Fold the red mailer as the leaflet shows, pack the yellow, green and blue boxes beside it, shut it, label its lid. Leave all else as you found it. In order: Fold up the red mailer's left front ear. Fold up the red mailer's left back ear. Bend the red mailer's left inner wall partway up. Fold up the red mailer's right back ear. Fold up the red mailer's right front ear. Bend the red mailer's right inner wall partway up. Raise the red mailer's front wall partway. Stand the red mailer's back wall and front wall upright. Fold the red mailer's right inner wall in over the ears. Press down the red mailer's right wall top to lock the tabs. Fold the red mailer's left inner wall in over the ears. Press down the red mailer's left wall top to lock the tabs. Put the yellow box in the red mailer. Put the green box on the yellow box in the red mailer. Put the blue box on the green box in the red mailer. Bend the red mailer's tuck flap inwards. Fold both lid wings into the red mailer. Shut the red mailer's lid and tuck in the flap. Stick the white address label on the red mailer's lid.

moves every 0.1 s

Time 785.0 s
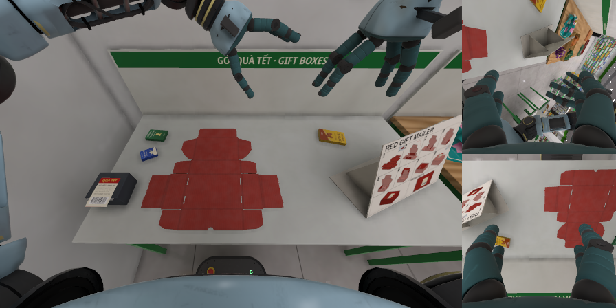C551 R562538326500600500400500500112t519434631i519566631m481566631r481434631e602503264 L522534342584553492553421531112t519566631i519434631m481434631r481566631e424512291 E500552

L518440513464467440500e455551510
L497440523458464442500
L484457530450462448500
L480488533442462457500
L479526531435463467500e479537499
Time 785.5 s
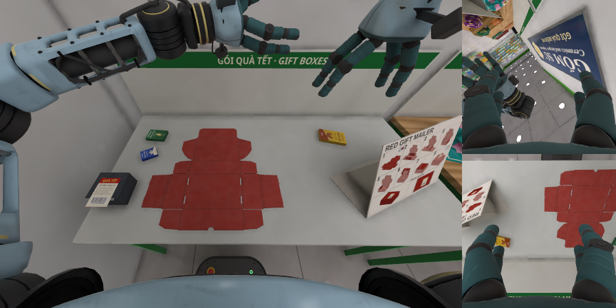C551 R562538326500600500400500500112t519434631i519566631m481566631r481434631e603503264 L522516354594490532467454582112t519566631i519434631m481434631r481566631e408530293 E500552

L476560524431463478500e483532498
L467588516430463489500e484529496
L453604505432463499500e481527492
L441611490435464508500e480523489
L434611470438467515500e480521487
